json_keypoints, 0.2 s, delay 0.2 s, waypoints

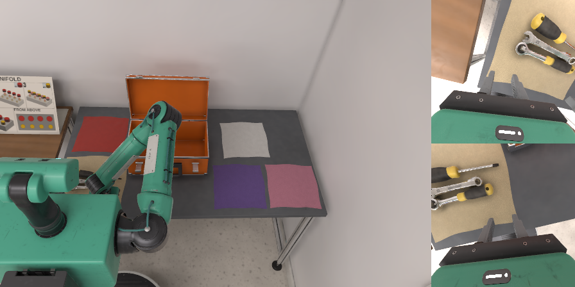R 385 -15 67, 28 0 -96, -8 -100 -2, 41. L 392 209 68, 22 -3 -97, 17 -98 7, 39. Base. Camera -331 -364 1329, 64 -8 -77, -3 -100 8
{"right": {"points": [351.8, -15.3, 182.0, 387.3, 15.2, 67.4, 382.5, -45.5, 66.0]}, "left": {"points": [365.7, 212.9, 184.5, 397.3, 179.9, 69.7, 387.1, 237.8, 65.4]}, "base": [0.0, 0.0, 0.000]}

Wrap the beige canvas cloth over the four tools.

{"right": {"points": [343.9, -15.7, 162.8, 381.1, 15.4, 48.9, 380.7, -45.5, 48.4]}, "left": {"points": [340.2, 211.4, 162.6, 374.6, 181.9, 47.7, 374.0, 240.8, 47.4]}, "base": [-0.7, 0.7, 0.000]}
